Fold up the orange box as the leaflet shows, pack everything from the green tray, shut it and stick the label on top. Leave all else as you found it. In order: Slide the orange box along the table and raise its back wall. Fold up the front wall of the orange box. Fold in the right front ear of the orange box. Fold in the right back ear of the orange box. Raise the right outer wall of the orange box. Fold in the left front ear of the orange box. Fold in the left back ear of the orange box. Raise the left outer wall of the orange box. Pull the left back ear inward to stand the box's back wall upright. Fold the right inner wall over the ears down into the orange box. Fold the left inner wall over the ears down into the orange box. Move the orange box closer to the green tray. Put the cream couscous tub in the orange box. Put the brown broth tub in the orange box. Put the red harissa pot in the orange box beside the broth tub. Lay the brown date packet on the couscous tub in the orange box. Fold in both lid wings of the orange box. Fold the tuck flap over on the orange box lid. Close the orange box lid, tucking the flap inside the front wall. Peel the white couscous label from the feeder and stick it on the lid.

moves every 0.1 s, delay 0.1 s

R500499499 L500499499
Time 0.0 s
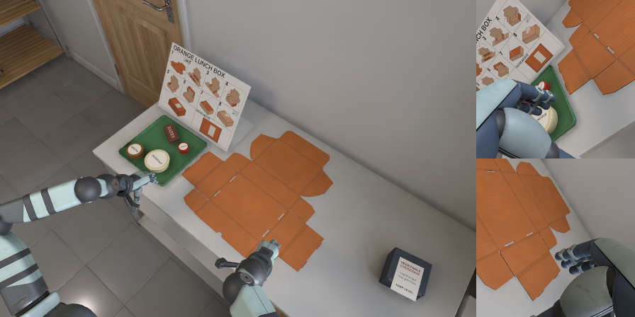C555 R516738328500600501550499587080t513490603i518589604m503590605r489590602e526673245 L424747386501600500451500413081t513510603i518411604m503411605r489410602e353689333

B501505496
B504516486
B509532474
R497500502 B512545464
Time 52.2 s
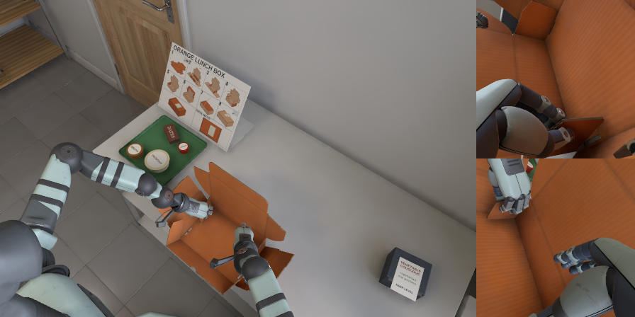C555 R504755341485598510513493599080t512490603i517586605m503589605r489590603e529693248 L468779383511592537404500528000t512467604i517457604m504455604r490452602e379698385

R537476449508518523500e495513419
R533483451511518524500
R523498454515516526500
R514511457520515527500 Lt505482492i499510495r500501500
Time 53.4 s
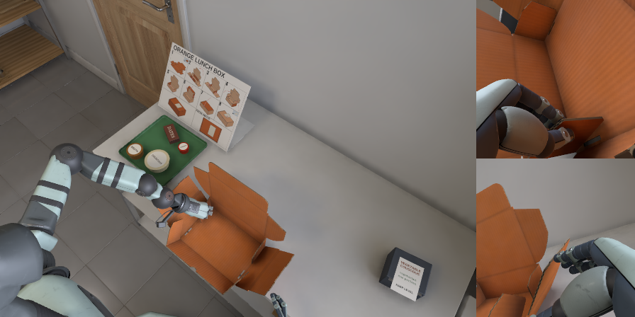C555 R516768300442520579576478562080t512490603i517586605m503589605r489590603e519712206 L468779383511592537404500528000t512467604i516457604m504455604r490452602e379698385

R476528515504502503500e502537529
R483517513
hold
hold
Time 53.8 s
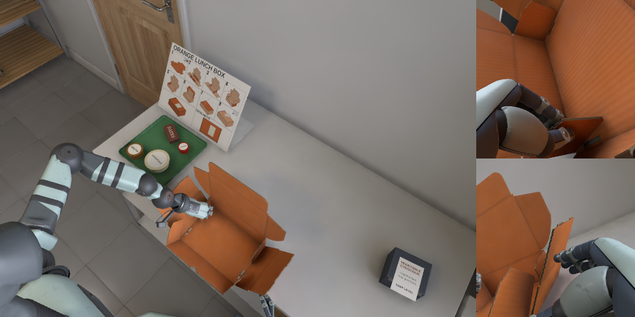C555 R509777304443513581578478558080t512490603i517586605m503589605r489590603e521726217 L468779383511592537404500528000t512467604i516457604m504455604r490452602e380698385

hold
hold
Lm500505498
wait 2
Rt500496498i500507497m500504498r500503498
Rt500492496i500511495m500508496r500507496
Rt499490495i500514493m500510494r500510494
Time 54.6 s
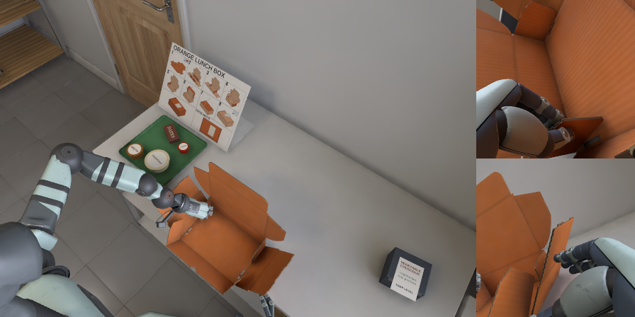C555 R509777304443514581578478558080t512489603i517586605m503590605r489591602e521726217 L468779383511592537404500528000t512467604i516457604m504455604r490452602e380698385

Rt502490494i500516491m500511493r500510493
Rt502489493i500514490m500511492r500508494
Rt499489491i500514489m500511491r500509493
Rt498492493i501511491r500509493
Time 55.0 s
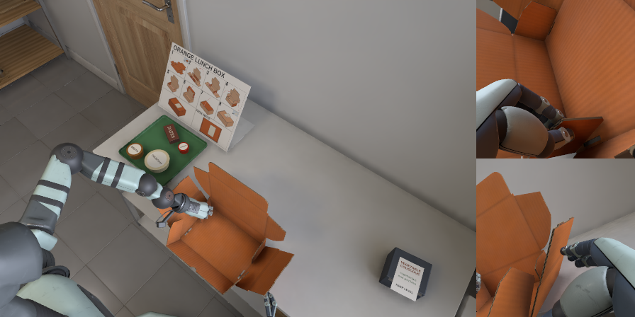C555 R509777304443514581578478558080t514475595i517603597m503605596r489603594e521726217 L468779383511592537404500528000t512467604i516457604m504455604r490452602e380698385

Rt499496495i500505495
Ri500501498
R498499501499500501500 L499501500499500500500
R497499502497500503500 L499500501498500501500
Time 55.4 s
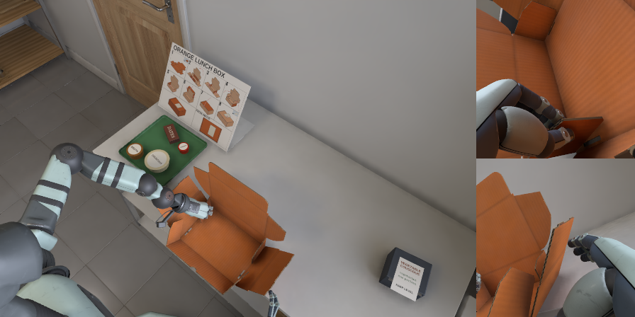C555 R509777304443514581578478559080t512469589i518610590m503610590r489611588e521726217 L468779383511592537404500528000t512467604i516457604m504455604r490452602e380698385

R490494509501500497500 L499499502498500502500
R479484520509498485500 L500498502498500502500
R469479529512490476500 L500499501498500501500
R466482532508478474500 L499500501498500501500
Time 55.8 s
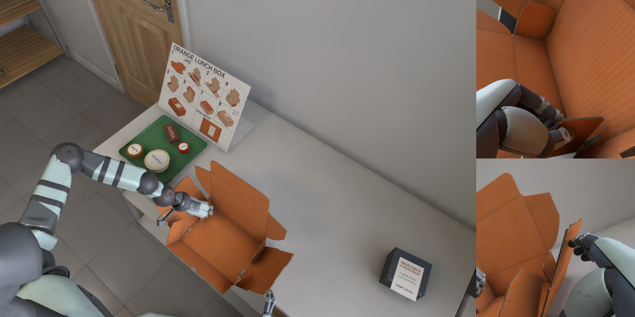C555 R505774309443515581575470558080t512469589i517610589m503610590r489611588e522727220 L468779383509593535404499528000t512467604i516457604m504455604r490452602e380697385

R468489529502480475500
R475497523497495476500
R480504518497507477500
R484510516500511477500
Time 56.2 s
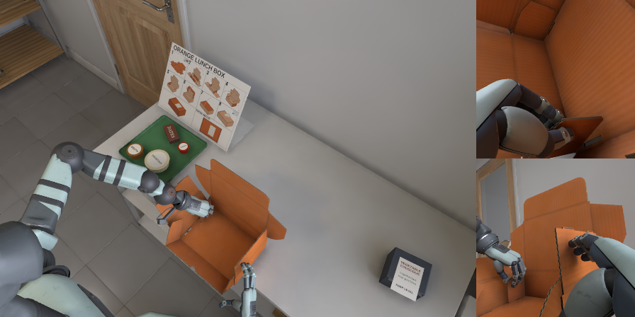C555 R493770321436533569546445570080t512469589i517610589m503610590r489611588e525723228 L468779384508594533404498528000t512467604i516457604m504455604r490453602e381697385

R490513515506512479500i501499501e494525518
R495514515512512480500
R498511511512509485500 Li501512495m500503499r500501499
hold
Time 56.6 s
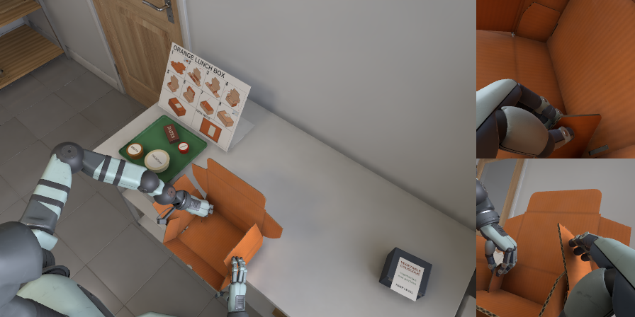C555 R489775327461544581537427558080t512469589i518611589m503610590r489611588e523732235 L468779384508594533404498528000t513466604i516456604m504456604r490453602e381697385

R499501501502501498500
Ri500497502
Rt501500500 Lt503483493i499511495
R497499502497500501500i500495504m500497503r500496503
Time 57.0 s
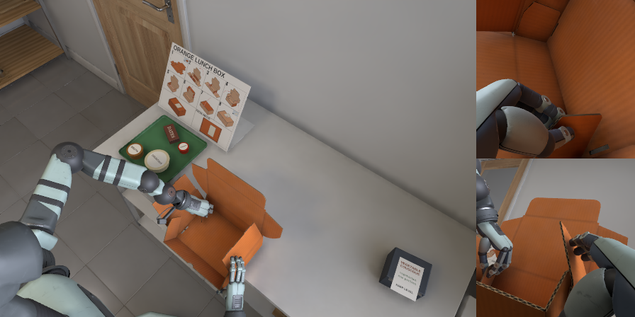C555 R489777329467541585534421552080t512469589i518612588m503610590r489611588e522736237 L468779384508594533404498528000t514466604i518456605m504456604r490454601e381697385

R492497506494499503500i500492507m500493506r500493506
R491495507493500504500i500489509m500490508r500490508
R495495505495500502500i500487509m500489508r500489508
R499496502497501500500i500487508m500488508r500489507
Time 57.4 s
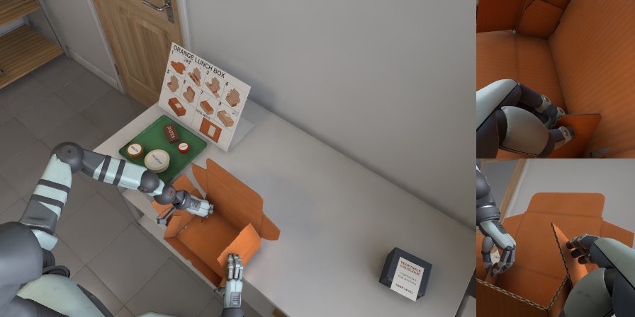C555 R487776330466545582537426556080t513469589i518606594m503605595r489605593e522734238 L468779384508594533404498528000t514466604i518456605m504456604r490454601e381697385

R501496500497501500500i499487508m500488508r500489506
R501496500497501500500i499488506m500487505r500489504
R501496500498501499500i499487505m500486503r500488502
R501497500i500487503m500486501r500490501
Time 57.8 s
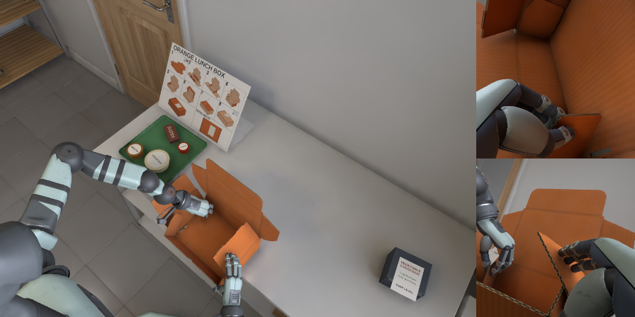C555 R487774331467548581538428558080t513469589i518593602m503594604r489591601e523732237 L468779384508594533404498528000t514466604i518456605m504456604r490454601e381697385

R501497500498500499500t500505504i500496501m500499500r500499500 L500500498500500500500
R500497500
R501497500499500498500t500509507i500497502m500500501r500501500
R502496500i500496502r500497500
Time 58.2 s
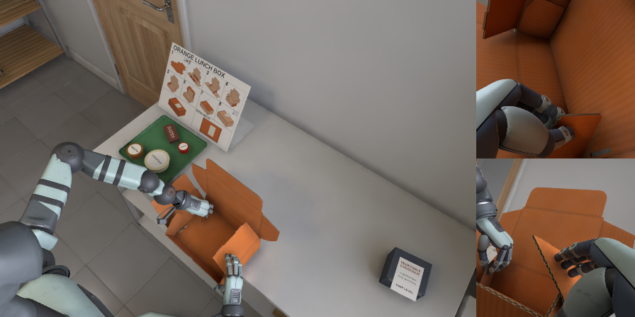C555 R488773331468550581537428559080t513471591i518587604m503588604r489585602e524730236 L468779384508594533404498528000t514466604i518456605m504456604r490454601e381697385

R501496501500499498500m500497501
R501497501499499498500t500504502i500496501m500497500r500496500
R501497501499500497500t500504502i500496501m500497500
R501497502500500496500m500497500r500498500
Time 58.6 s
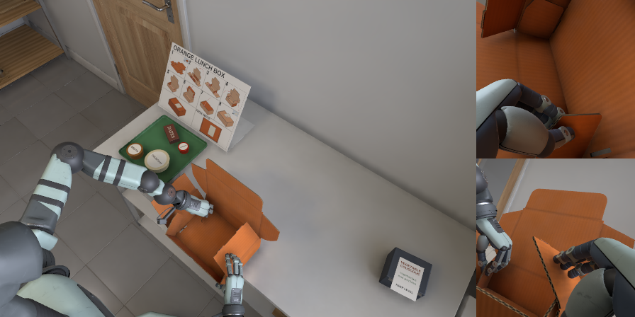C555 R489772331469551580535427559080t513478596i517583606m503585605r489582602e525729235 L468779384508594533404498528000t514466604i518456605m504456604r490454601e381697385

R500498503501500496500
R500498503501499496500
R501499503501498496500
R501499504501497496500
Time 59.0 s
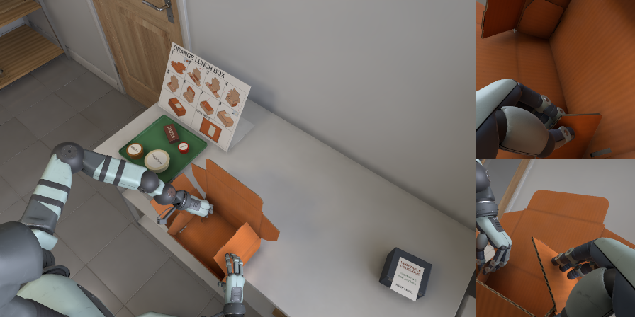C555 R490771331472552580530425559080t512479597i517580607m503583605r490580602e525728236 L468779384508594533404498528000t514467604i518456605m504456604r490454601e381697385

R500499504502495497500 Lt502483493
R500499504501495498500
R499500504498495498500
R498500503496497499500
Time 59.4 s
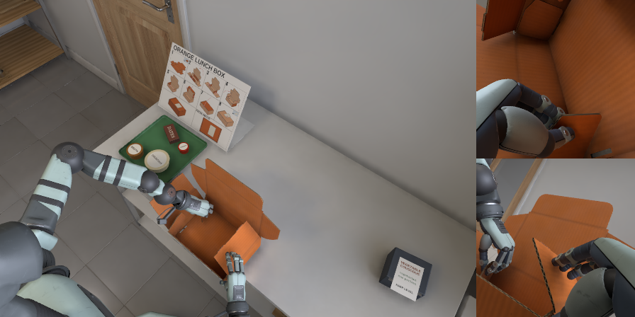C555 R491771333469553579523423560080t513480597i517580607m503583605r490580602e526726236 L468779384508594534404498527000t514467604i518456605m504456604r490454601e381697385

R498500503495498499500
R498500502496499499500 Lm500502500
R498499502498499499500
hold
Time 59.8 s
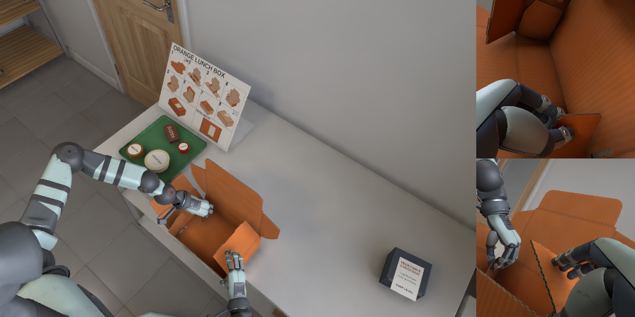C555 R490771333468557575521427565080t513480597i517580607m503583605r490580602e527723236 L468779384508594534404498527000t514467604i518456605m504456604r490454601e381697385

R499500501
hold
Ri501502499m500501500r500501500
Ri501509496m500507498r500508499
Rt500501501i501515494m500513496r500516497
R499499501t500500501i501517493m500514495r500516495
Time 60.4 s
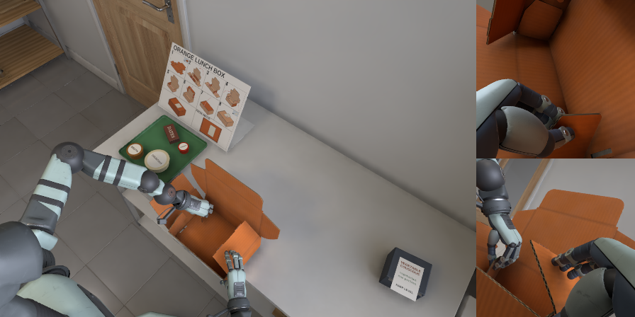C555 R490772333468558575521427565080t513480597i517580607m503584605r489582602e527723236 L468779384508594534404498527000t514467604i518456605m504456604r490454601e381697385

Ri500514493r500511496
Ri500512492
Rt500499500i500503498m500500501r500501500
Rt500501500i500489505m500497501r500496503
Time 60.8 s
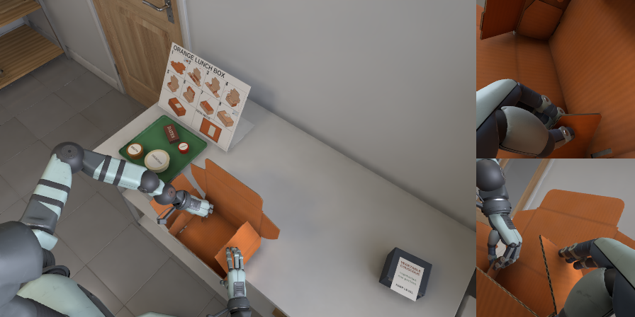C555 R490772333468558575520427565080t513479598i517597600m503598600r489598597e527723236 L468779384508594533404498527000t514467604i518456605m504456604r490454601e381697385

Ri500486507r500492505 Lt501483493i499512494
Rt499504501i500486506m500496501r500489504
Rt499505502i500489504m500497502r500491502
Rt499505502m500497502 Li497510496
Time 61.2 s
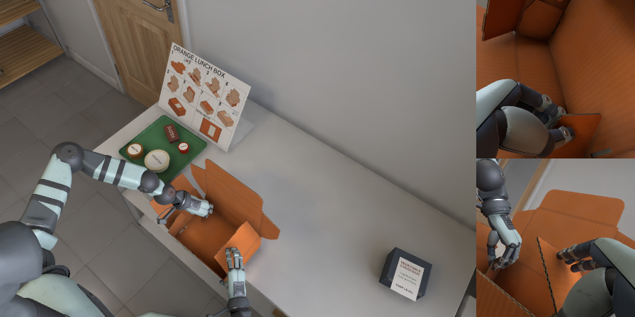C555 R490771334468558575521427565080t514480598i517589604m503595601r489591602e527723236 L468779384508594533404498527000t514467604i520456605m504456604r490454601e381697385

Rr500496500
Rt499508503i500492502m500496501
Rt499509503i500491502 Li499513494
Rt499511504i500489502m500495502r500498500
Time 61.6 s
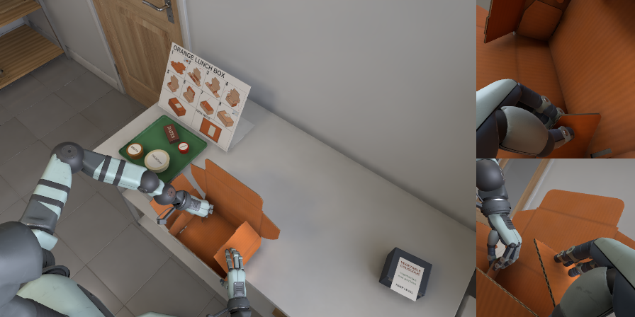C555 R490771333468558575521427565080t513484600i517585606m503591603r490584602e527723236 L468779384508594533404498528000t513466604i517455605m504456605r490454601e381697385

Rt500510503i500490501r500498500
Rt500513503i500489500m500494502r500496500 Li497511495
Rt500514503i500490500m500495501r500496500
Rt499513502i500492499m500495500r500496500
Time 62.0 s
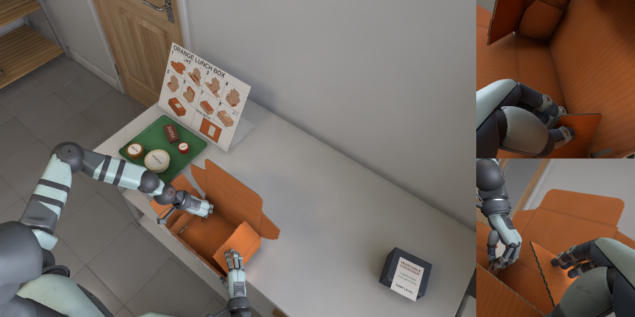C555 R490771333468558575521427565075t514492603i517575607m503585606r490581602e527723236 L468779384508594533404498528000t513467604i518456605m504456605r490454601e381697385

Rt499512502i500493499m500496500r500497500 Li499513494
Rt499517503i501487498m500491499r500495500 Li500514493
Rt499517503i501487498m500490499r500493500
Rt500516501i500488498m500491499r500490500 Li501515493
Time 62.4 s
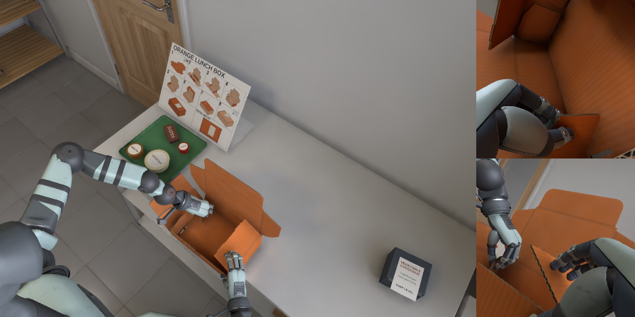C555 R490771333468558575521427565063t514499605i517570606m503579606r490577602e527723236 L468779384508594533404498528000t512466604i515456605m504456605r490454601e381697385

Rt499505500i500494500m500496500r500491500
Rt499499499i500498500m500500501
Rt499498499i500498500m500499500r500495500 Li498511495
Ri500499500 Lt500482492i497509495m500501499
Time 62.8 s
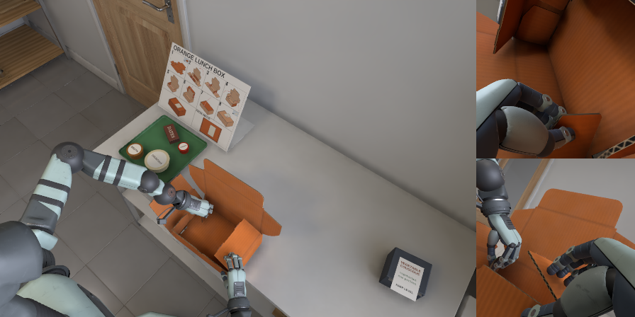C555 R490771333468558575521427565047t514507606i517562605m503571605r490566602e527723236 L468779384508594533404498528000t514467604i520457605m504457604r490454601e381697385

R499501502497499499500t499498500i500500501r500497500
R499503507489496498500t499498499
R499504510481494496500t499497499i500501500m500501500 Lt500484493i497512494
R498505509478496494500r500501500e506473506 L500500498
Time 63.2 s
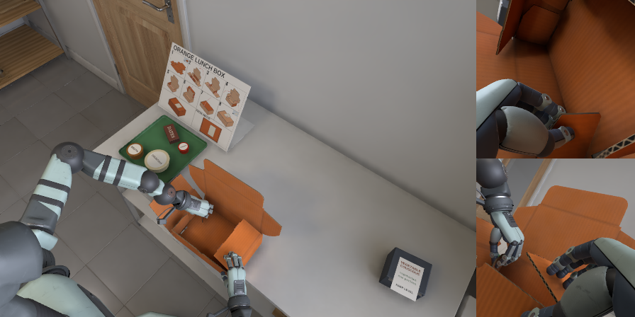C555 R490772335467563571518431570050t514504605i517562605m503570605r490563602e527720237 L468779384508594533404498528000t514466604i519455605m504456604r490454601e381697385

R497505506479500492500t499499500
R496505504481501491500 Li500515493
R496504501480501490500
R496502493474501485500t499500500r500501501
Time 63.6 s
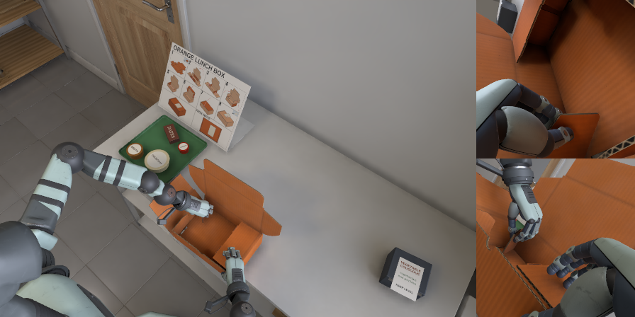C555 R490774337473583549511453587053t514501605i517563605m503571605r490564602e530710240 L468779384508594533404498528000t512466604i516455605m504456604r490454601e381697385

R500499486474496480500
R508499487485481482500t499502500i500512501m500504501r500509500
R514501494494466488500t500499500i500515501m500507501r499513499e499484500
R514502499498470495500t500497500i500514500m500508500r499515499e500495499
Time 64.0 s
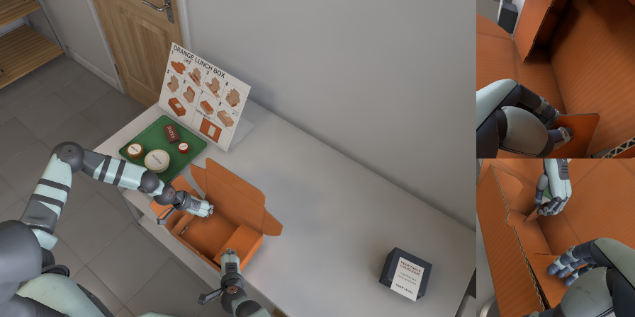C555 R491774333492598520494479598054t513502605i517566605m503572605r490570602e530695247 L468779384508594533404498528000t512466604i515456604m504456604r490454601e381697385

R507501501500485499500m500507500r499508499 Le498504500
Rm499505500r500501500
R499500500
R499499500
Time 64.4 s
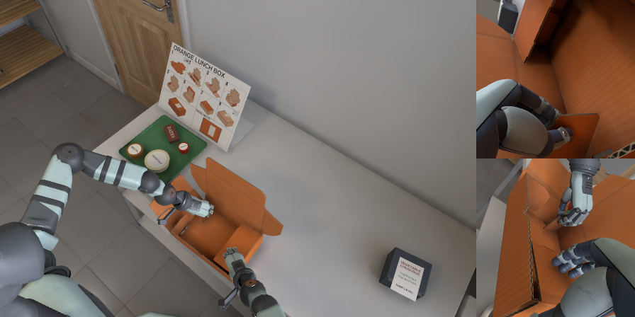C555 R495774333491598517467481593069t513499605i517579605m503581605r489582602e530694246 L468779384508594533404498528000t512466604i515456604m504456604r490454601e380698385

Rm500501500
R500500499r500499500
R500500500500499500500m500499500
R504501504500489498500m500499500
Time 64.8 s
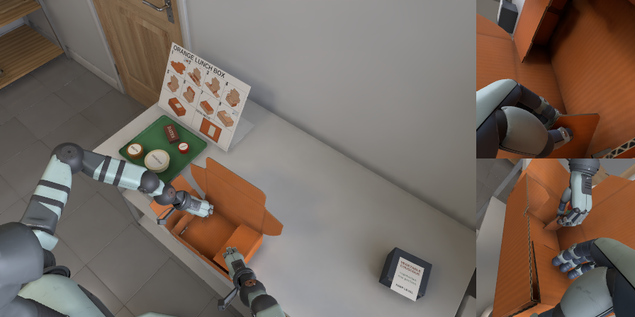C555 R495774333491598517467481593070t513499605i517579605m503582605r489581602e530694246 L468779384508594533404498528000t512466604i515456604m504456604r490454601e380698385

R507502508500479497500 L500502499
R507501507500482498500m500499500
L500502500
Rm500498501
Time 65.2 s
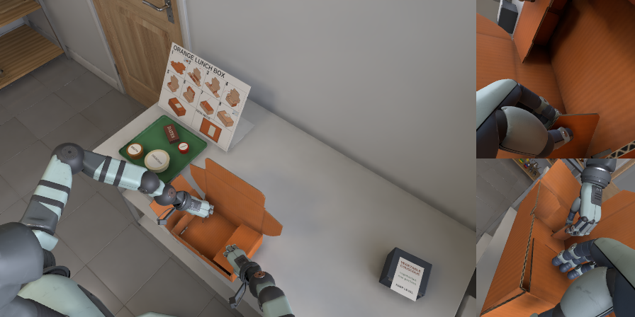C555 R497775335490598515448482584069t513499605i517579605m503581605r489581602e529693251 L468779384508594533404498528000t512466604i515456604m504456604r490454601e381698385

hold
R501501501499498499500t500501500i500499500r500499500
R509503513498485498500t500503500i500498500
R518504526497472497500t500513501i500493501m500496500r500499500
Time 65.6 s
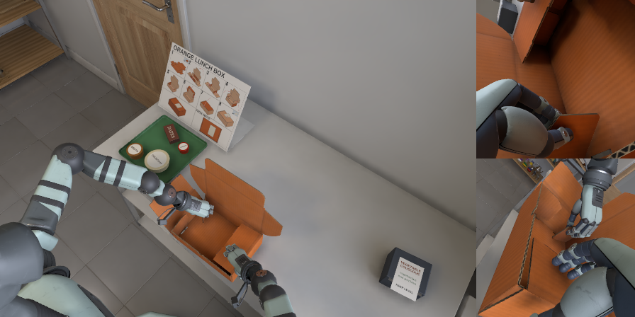C555 R497775335490598515446482582069t513499605i517579605m504581606r489580602e529693251 L468779384508594533404498528000t512466604i515456604m504456604r490454601e381698385

R513506527495476495500t501522500i500488501m500493500
R502510518493488493500t500497500i500502500m499498500
R496514508493497492500
R496515504494500493500t499487499i500508499
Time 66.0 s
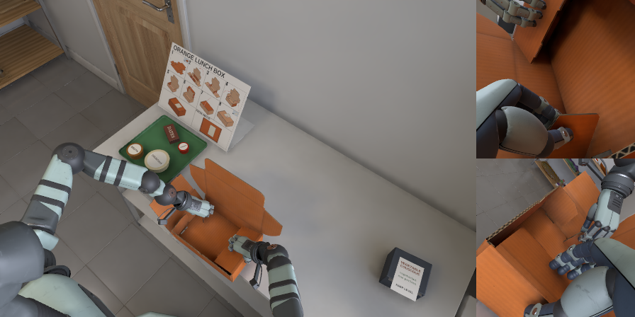C555 R502777345494600505423492564051t513511606i518572606m504576606r489580602e524691269 L468779384508594533404498528000t512466604i515455604m504456604r490454601e381698385

R498511501t500494499i500505499m500501500
R500505500499500498500t500499499i500502499
R500501499i500499500
Rt500501500
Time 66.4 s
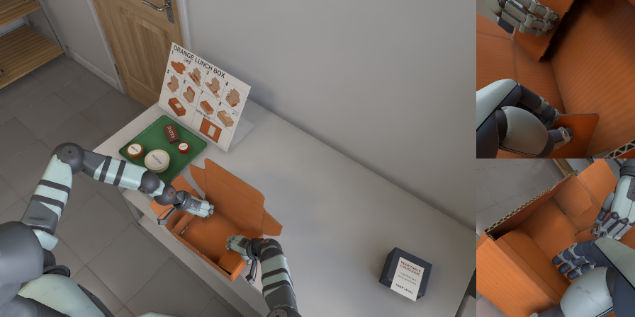C555 R501781346500600500423500563068t513500604i517581605m503579605r489580602e522691275 L468779384508594533404498528000t512466604i515456604m504456604r490454601e381698385

Rt500502500i500497500r500498500 Lt501488495i502513494
R498503501500499500500t500505500i500494500r500494500 Lt500495499i501505499m500501500
R496507503500497501500t500506500 Lt499500500i499500500m500499500
R496508503501497501500t500506500i500500501r500494500 Lt499500500i496499500r500499500
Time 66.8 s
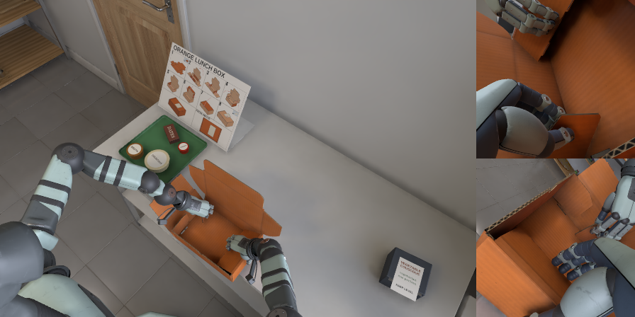C555 R501782346500600500422500563064t513502604i517577605m503579605r489577602e522691275 L468779384508594533404498528000t513467604i519456605m504456604r490454601e381698385

R498507501t500510501i500496501m500498500 Li498499499m500498500r500498500
R500506499501500501500t500511501m500497500 Lt500500499i499499499m500498500r500498500
R501507498i500494500 Lt500502499i499497499m500497500r500497500
R501507498500500501500t500510500i500494500r500498500 Lt500506499i500492500m500492500r500493501
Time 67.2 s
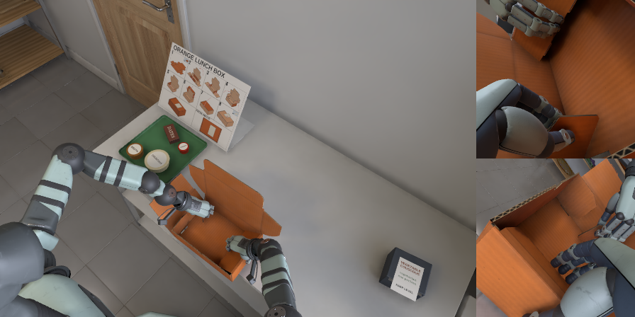C555 R501784347499600502421498561060t513504605i517575606m503577605r490572602e522693276 L468779384508594533404498528002t512469604i515454604m504454604r490453601e381698385

R501507498t500509500i500493500m500498500 Lt501512500i501489501m500489501r500489501
R501506497501500501500t500510500i500492500m500497500r500497500 Lt501516500i501487501m500488501r500489501
R501506497t500511499i500492499m500496499 Lt502519500i502488501m500488501r500488501
R501507497501500501500m500497500 Lt501519499i502488500m500488500r500487501
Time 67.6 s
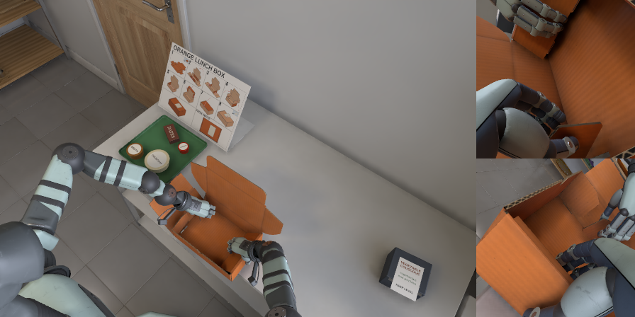C555 R502786346497600502421497561052t513509605i518572606m503575605r490570602e522695276 L468779384508594533404498528024t512480604i515443605m504444605r490443602e381698385

R501507497t501509499r500498500 L500498499t500511500i502488500m500488500r500487500
R501505498501500501500t501512499i500491500m500495500 L499485500t500506501i501488500m500488500r500487500
R501502498t501512498i500490499m500494499r500498500 L498469499499500500500t500505501i500489500m500489500r500489500
R501501497t501513498i500489499m500494499r500498500 L492458499494497501500t500503501i500493500
